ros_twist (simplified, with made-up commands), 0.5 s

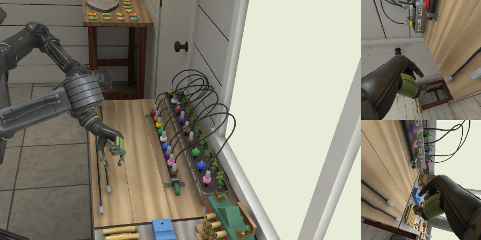R 425 -117 104, -1 -74 -67, 100 -6 6, 15, tips 16 26 124, 15 68 125, 6 44 74, -10 40 66, -21 39 59. L 427 412 101, -1 75 -66, -100 -5 -4, 10, tips 15 -29 124, 15 -65 126, 6 -43 74, -10 -40 66, -21 -39 60. Base. Camera 327 -1168 936, 24 82 -53, 97 -23 9

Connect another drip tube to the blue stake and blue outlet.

right_twist: {linear: {x: -0.015, y: -0.001, z: -0.013}, angular: {x: -0.13, y: 0.09, z: 0.11}}
right_gripper: {position: 0.015}
right_thumb: {thumb_x: 0.000, thumb_y: 0.000, thumb_z: 0.000}
right_index: {index_x: 0.000, index_y: 0.000, index_z: 0.000}
right_middle: {middle_x: 0.000, middle_y: 0.000, middle_z: 0.000}
right_ring: {ring_x: 0.000, ring_y: 0.000, ring_z: 0.000}
right_little: {little_x: 0.000, little_y: 0.000, little_z: 0.000}
left_twist: {linear: {x: -0.014, y: 0.017, z: -0.008}, angular: {x: 0.09, y: 0.06, z: -0.07}}
left_gripper: {position: 0.010}
left_thumb: {thumb_x: 0.000, thumb_y: 0.000, thumb_z: 0.000}
left_index: {index_x: 0.000, index_y: 0.000, index_z: 0.000}
left_middle: {middle_x: 0.000, middle_y: 0.000, middle_z: 0.000}
left_ring: {ring_x: 0.000, ring_y: 0.000, ring_z: 0.000}
left_little: {little_x: 0.000, little_y: 0.000, little_z: 0.000}
cmd_vel: {linear: {x: 0.000, y: 0.000}, angular: {z: 0.000}}
